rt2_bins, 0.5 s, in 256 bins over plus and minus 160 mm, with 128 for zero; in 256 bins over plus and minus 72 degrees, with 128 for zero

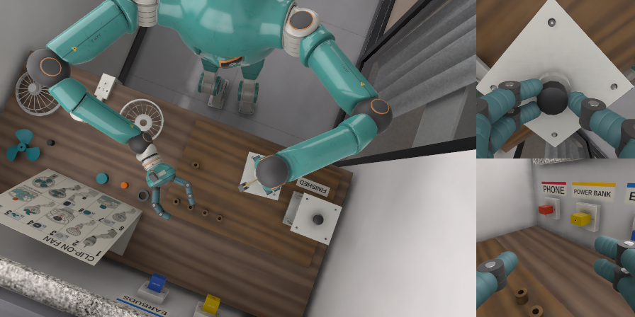R 661 -24 175, 74 66 -7, 67 -75 1, 69, tips 0 -44 145, 12 43 147, -12 43 146. L 512 211 221, 1 1 -100, -79 -61 -2, 21, tips 0 19 145, 12 -20 147, -12 -20 146. Base. Camera 542 138 1086, -7 -1 -100, -20 98 0

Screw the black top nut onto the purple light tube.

0 128 128 128 128 128 128 114 128 128 128 128 128 128 128 128 128 127 129 127 128 129 25 243 128 128 128 128 128 128 128 128 128 128 128 128
